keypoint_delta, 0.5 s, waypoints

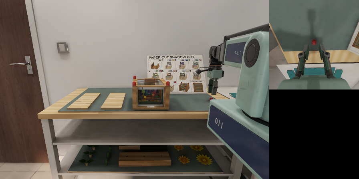R 463 239 841, 0 100 0, 1 0 100, 32. Base. Camera 1108, 0 25 97, 100 1 0

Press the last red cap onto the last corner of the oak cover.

R500513500500499500500499500 B500500500
